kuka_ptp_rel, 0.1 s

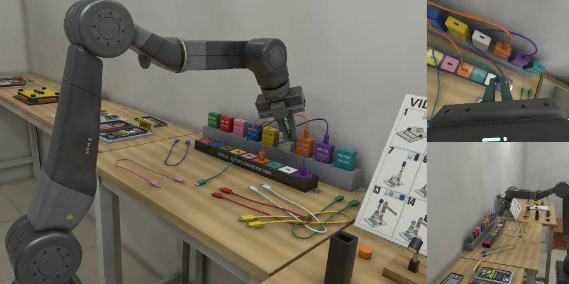R joints 6 24 66 -2 63 -36, 644 -132 130, 45 -7 -89, 43 -85 29, 11. Torso joints 204. Base. Camera -130 -672 385, 65 70 -29, 74 -67 4

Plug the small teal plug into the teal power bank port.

PTP_REL {A1 2.30, A2 1.17, A3 -1.75, A4 2.83, A5 -2.12, A6 2.04}
GRIP(0.0)
